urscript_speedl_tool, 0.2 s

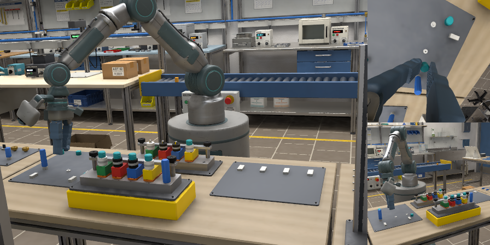R -440 423 1370, -6 98 -16, -34 -17 -92, 17. Base. Camera 496, -2 25 97, 100 6 0

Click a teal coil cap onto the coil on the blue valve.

speedl(in_tool([0.205, -0.040, -0.079, 0.00, 0.00, 0.00]), a=5)
rq_move(230)
set_base([0.000, 0.000, 0.00])
